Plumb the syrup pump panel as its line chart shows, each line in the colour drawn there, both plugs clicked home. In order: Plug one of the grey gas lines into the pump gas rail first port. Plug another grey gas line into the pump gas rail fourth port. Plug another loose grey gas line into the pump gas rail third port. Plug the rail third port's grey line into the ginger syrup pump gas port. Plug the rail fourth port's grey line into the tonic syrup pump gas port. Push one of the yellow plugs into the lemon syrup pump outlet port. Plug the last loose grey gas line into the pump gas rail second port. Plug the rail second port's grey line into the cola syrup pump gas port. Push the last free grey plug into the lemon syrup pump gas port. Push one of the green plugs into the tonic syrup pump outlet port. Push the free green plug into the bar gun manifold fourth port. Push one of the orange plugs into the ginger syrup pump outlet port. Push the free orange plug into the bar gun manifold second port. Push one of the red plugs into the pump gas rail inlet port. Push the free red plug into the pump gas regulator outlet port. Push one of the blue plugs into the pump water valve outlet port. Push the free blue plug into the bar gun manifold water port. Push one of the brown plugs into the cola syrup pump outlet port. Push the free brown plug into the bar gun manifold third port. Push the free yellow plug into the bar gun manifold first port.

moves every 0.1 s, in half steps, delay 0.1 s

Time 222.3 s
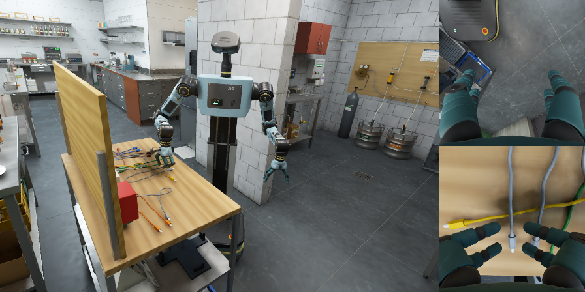C523 R430664549492599493434500575028t519478609i519522609m481522609r481478609e411611626 L593675552500600500600500494112t519566631i519434631m481434631r481566631e589619629

R500538502t500501500i500499500m500499500r500501500e534518512
R500526502i500500501m500499500r500501500e523510508
R500516502
Rm500500501
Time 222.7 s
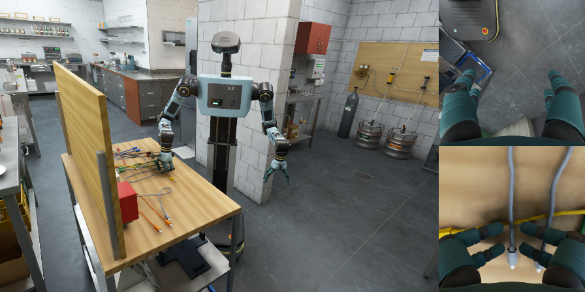C523 R429671549490599491433500575021t519481609i519519608m481518608r481481608e417615628 L593675552500600500600500494112t519566631i519434631m481434631r481566631e589619629

hold
hold
Rt500505500i500495500m500495500r500505500
hold
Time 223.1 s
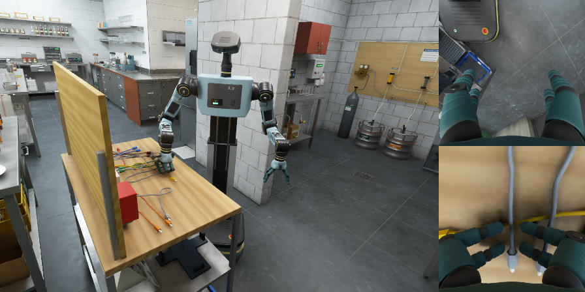C523 R429672549490599491433500575022t519481609i519519609m481518609r481482609e418615628 L593675552500600500600500494112t519566631i519434631m481434631r481566631e589619629

Rt500505500i500495500
Rt500505499i500494499m500495500r500505500
Rt500505499i500494499m500495500r500505500
Rt500500499m500495500
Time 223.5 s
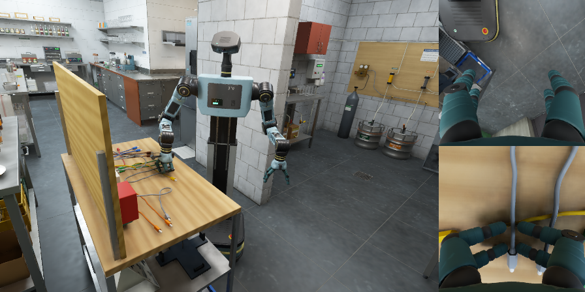C523 R429672549490599491433500575013t519486609i519515610m481513609r481487609e418615628 L593675552500600500600500494112t519566631i519434631m481434631r481566631e589619629

Rt500498500i500495500m500495500r500505500
R502500500i500495500m500501500r500499500
Ri500495501m500501500r500499500
Ri500495500
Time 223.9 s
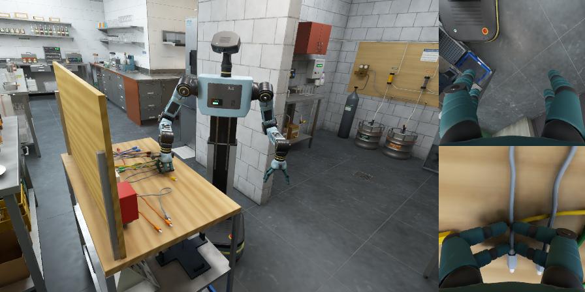C523 R429672549490599491433500575006t519486609i519508609m481510610r481489610e418615628 L593675552500600500600500494112t519566631i519434631m481434631r481566631e589619629

Ri500495500
Ri500495500
Rt500506496i500492493m500491494r500509494
Rt500512491i500486485m500483486r500517486
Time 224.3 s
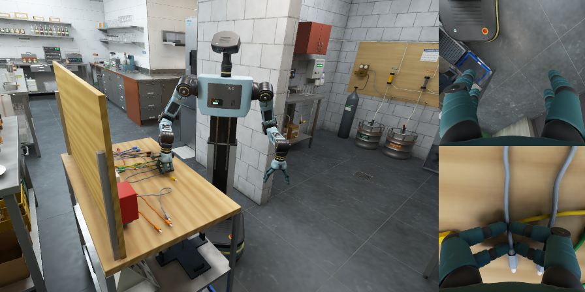C523 R429672549490599491433500575002t519486609i519503610m481511609r481489609e418615628 L593675552500600500600500494112t519566631i519434631m481434631r481566631e589619629

Rt500514489i500483481m500481482r500519482
Ri500484483m500482483r500519483
hold
R500500502
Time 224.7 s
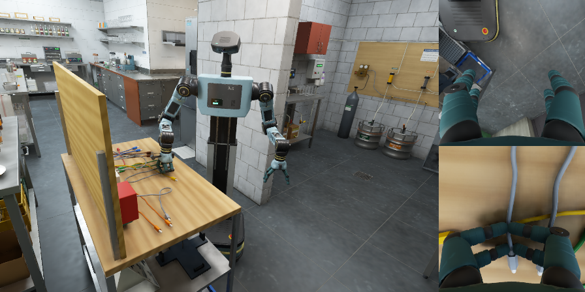C523 R429672549490599491433500575000t519488608i519502608m481508608r481490608e418615628 L593675552500600500600500494112t519566631i519434631m481434631r481566631e589619629

hold
R500502502
hold
hold
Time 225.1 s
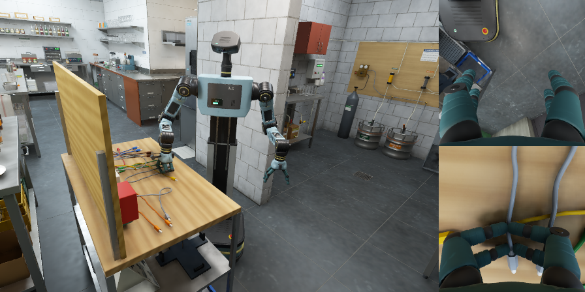C523 R429672549490599491433500575000t519488608i519502608m481508608r481490608e418615628 L593675552500600500600500494112t519566631i519434631m481434631r481566631e589619629

Rt500511491i500485485m500484485r500517485
R500502500t500510493i500487488m500486488r500515488
Rt500507495i500490492m500489492r500512492
Rt500509494i500488490m500487490r500514490
Rt500510492i500486487m500485487r500516487
Rt500512491i500484485m500483485r500518485
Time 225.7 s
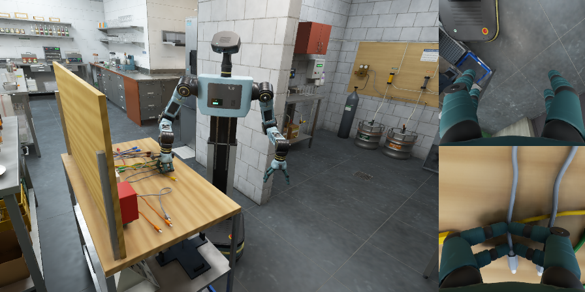C523 R429672549490599491433500575000t519488608i519502608m481508608r481490608e418615628 L593675552500600500600500494112t519566631i519434631m481434631r481566631e589619629

Rt500513489i500483482m500481482r500519482
R499492498502500499500t500514488i500482480m500480480r500521480
R495472495505500495500
R491444486511490490500t500513489i500483482m500481482r500520482
R489414477514474485500t500512490i500484483m500482483r500519483
R491408471516452485500t500513489i500482481m500481481r500520481
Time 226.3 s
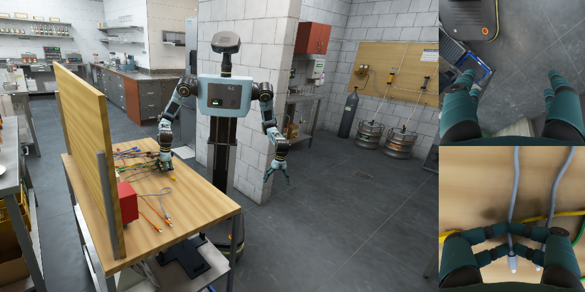C523 R429669548493600494433500574000t519488608i519502608m481508608r481490608e417615626 L593675552500600500600500494112t519566631i519434631m481434631r481566631e589619629

R499424471513432491500t500514488i500482480m500480480r500521480
R505448472507418496500e452472445
R510464476503412497500e454470454
R510470478500410498500e458468459
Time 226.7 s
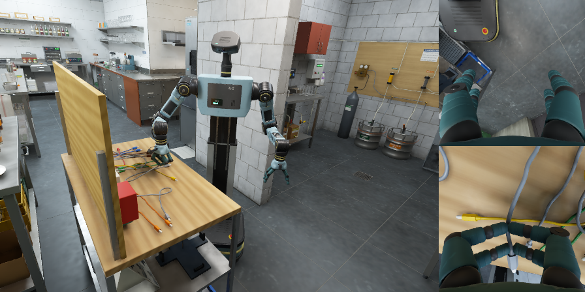C523 R428657544499600500415500553000t519488608i519502608m481508608r481491608e410612617 L593675552500600500600500494112t519566631i519434631m481434631r481566631e589619629

R511472478500410498500e464470462
R511472478500410498500
R511472478500410498500
R510474478500410498500
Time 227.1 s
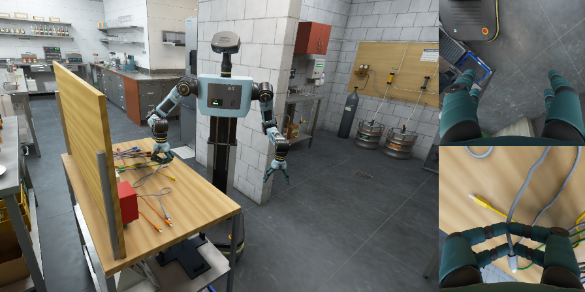C523 R430651539500600500400500498000t519489608i519502607m481508608r481491608e404607610 L593675552500600500600500494112t519566631i519434631m481434631r481566631e589619629

R508474475498412500500
R501476471498412500500
R494478466499410498500
R483482461500410498500
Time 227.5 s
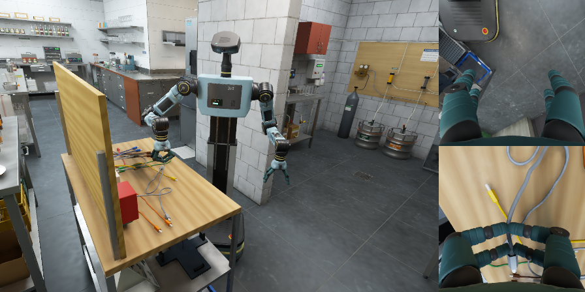C523 R431647535500600500414500449000t519489608i519502607m481508608r481491608e400603604 L593675552500600500600500494112t519566631i519434631m481434631r481566631e589619629

R472486452500410498500
R465488448500410500500
R462488446498410500500
R460490445498410500500
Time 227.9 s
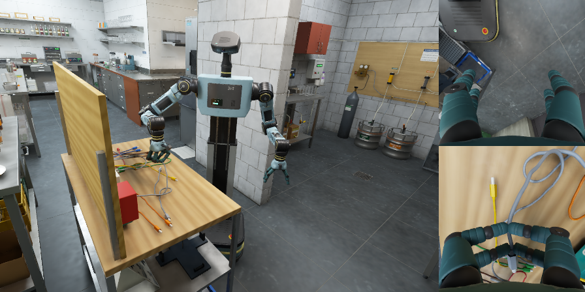C523 R428645527500600501451501413000t519489608i519502607m481508608r481491608e398599597 L593675552500600500600500494112t519566631i519434631m481434631r481566631e589619629

R460490445498410500500
R458490443498410500500
R458488443498410500500
R458494443498410500500
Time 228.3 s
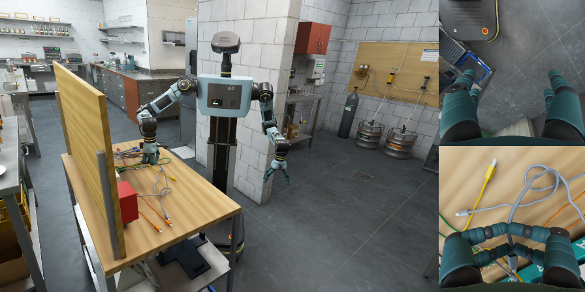C523 R421644518500600501501501400000t519489608i519502607m481508608r481491608e398595590 L593675552500600500600500494112t519566631i519434631m481434631r481566631e589619629

R458504443498410500500
R459534449498422500500i500482481
R458576459498442501500
R451596474498466501500
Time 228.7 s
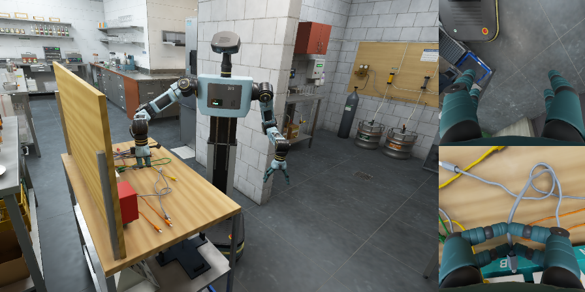C523 R414644508501600501549500413000t519489608i519502607m481508608r481491608e400593583 L593675552500600500600500494112t519566631i519434631m481434631r481566631e589619629

R439590487
R433564498498494501500
R436540503
R449522506
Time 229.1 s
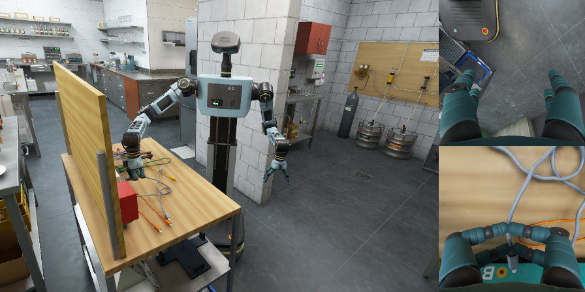C523 R404659504501600501562500421000t519489608i519502607m481508608r481491608e403595580 L593675552500600500600500494112t519566631i519434631m481434631r481566631e589619629

R464512504
R479506503t500512490i500483483m500481482r500520482
R489502502t500510492i500486487m500484486r500516486
Rt500508495i500489491m500487490r500513491
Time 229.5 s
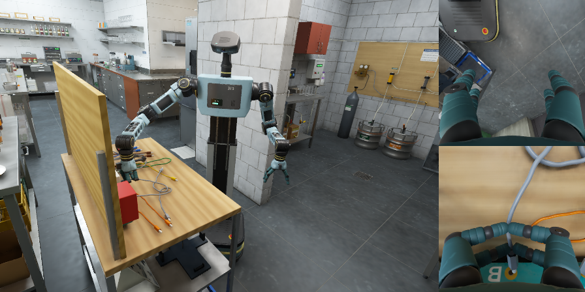C523 R397662504501600501562500422000t519489608i519502607m481508608r481491608e403595580 L592675552500600500600500494112t519566631i519434631m481434631r481566631e589619629

Rt500506496i500491493m500489492r500511493
hold
hold
Ri500490491
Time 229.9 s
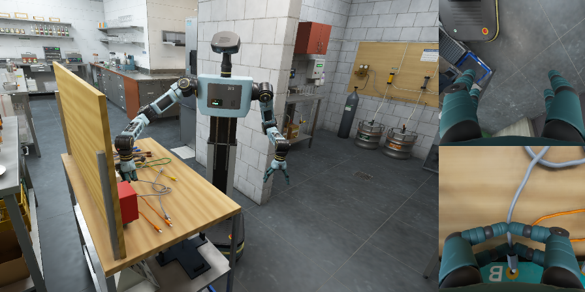C523 R396662504500600500562500421000t519489608i519502609m481509609r481490609e403595580 L592675552500600500600500494112t519566631i519434631m481434631r481566631e589619629

hold
R500500502500502500500
R498502500498506501500
R495504497497510503500
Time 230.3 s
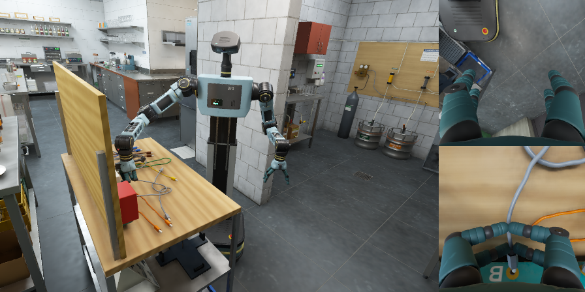C523 R396662504500600500561500421000t519489608i519502609m481509609r481490609e403595580 L592675552500600500600500494112t519566631i519434631m481434631r481566631e589619629

R493504496
R491502494
R491502494
R489504493
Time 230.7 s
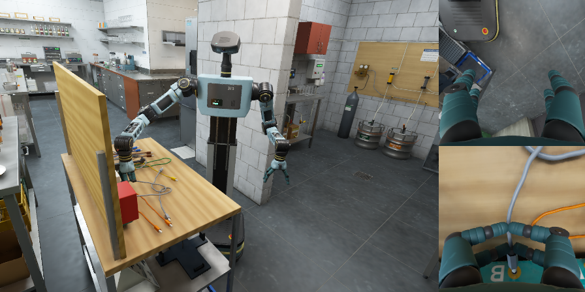C523 R395663503499600499558500419000t519489608i519502609m481509609r481490609e403595579 L592675552500600500600500494112t519566631i519434631m481434631r481566631e589619629

R489502493
R491498494
R491494494
R493492494
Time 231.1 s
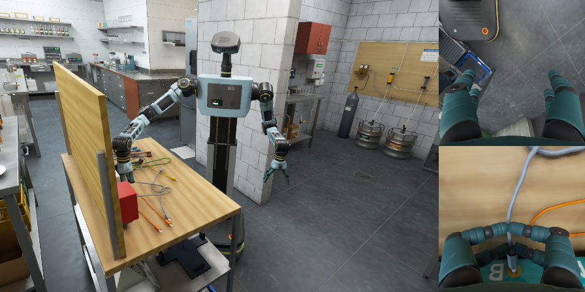C523 R393664502499600499558500419000t519489608i519502609m481509609r481490609e404595577 L593675552500600500600500494112t519566631i519434631m481434631r481566631e589619629

Rt500508494i500488489m500487489r500514490
R500500502t500510492i500485486m500484486r500517486
Rt500511491i500484484m500483484r500518485
hold
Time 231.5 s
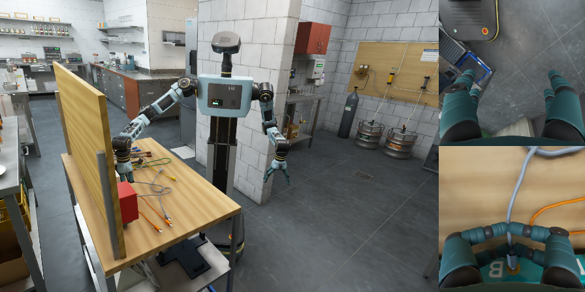C523 R393663502499600499558500419000t519489608i519502609m481509609r481491609e405594576 L593675552500600500600500494112t519566631i519434631m481434631r481566631e589619629

Rr500517485
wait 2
Rt500512490i500484483m500482483r500518484
R500498500t500513489i500482481m500480481r500520482
R499496498500502500500t500514487i500481478m500479478r500521479
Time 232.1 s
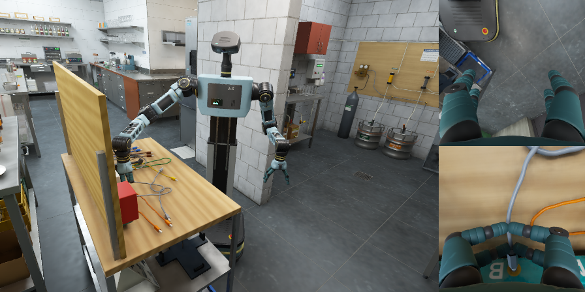C523 R393663502499600499558500419000t519489608i519502608m481509609r481491609e404595577 L593675552500600500600500494112t519566631i519434631m481434631r481566631e589619629

R495494495500502498500
R491492494
R488494491
R488498491
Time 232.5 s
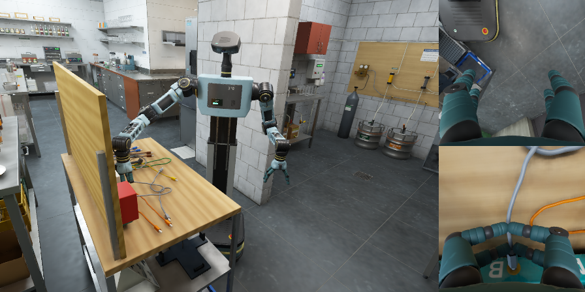C523 R393663501499600499557500418000t519489608i519502608m481509609r481491608e405594576 L593675552500600500600500494112t519566631i519434631m481434631r481566631e589619629

R484498490
R482498489
R480498489
R479500487
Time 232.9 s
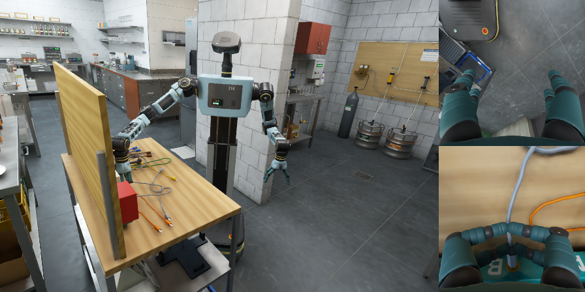C523 R392663500499600499558500418000t519489608i519502608m481509609r481491608e406594574 L593675553500600500600500494112t519566631i519434631m481434631r481566631e589619629

R480500487
R477498484
R472498481
R495506497
